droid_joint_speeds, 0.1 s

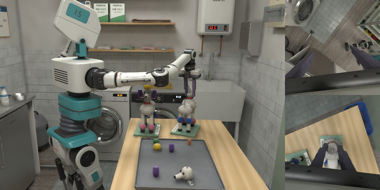R joints 93 51 -71 63 -98 101 -3, 581 -432 223, 16 3 -99, 23 -97 1, 38. L joints 153 -6 112 75 27 99 120, 350 476 437, 0 0 -100, 0 -100 0, 128. Torso joints 394. Base. Camera -689 -1346 621, 66 71 -25, 73 -68 1

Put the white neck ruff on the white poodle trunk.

[0.00, 0.00, 0.00, 0.00, 0.00, 0.00, 0.00, 0.62, 0.00, 0.00, 0.00, 0.00, 0.00, 0.00, 0.00, 0.00, 0.000, 0.000, 0.000, 0.00]
